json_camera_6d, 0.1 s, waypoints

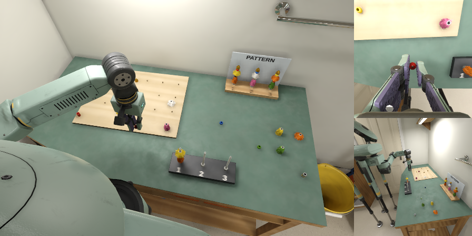R -141 23 733, 2 57 82, 97 17 -14, 12. Base. Camera 738, -2 -57 -82
{"arm": {"position": [-0.141, 0.023, 0.733], "rotation": [0.222, -0.805, 0.550, 0.975, 0.174, -0.138], "gripper": 0.012}, "base": [0.000, 0.000, 0.000]}

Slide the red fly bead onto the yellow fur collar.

{"arm": {"position": [-0.118, 0.031, 0.716], "rotation": [0.224, -0.803, 0.552, 0.974, 0.170, -0.147], "gripper": 0.000}, "base": [-0.001, 0.000, 0.000]}
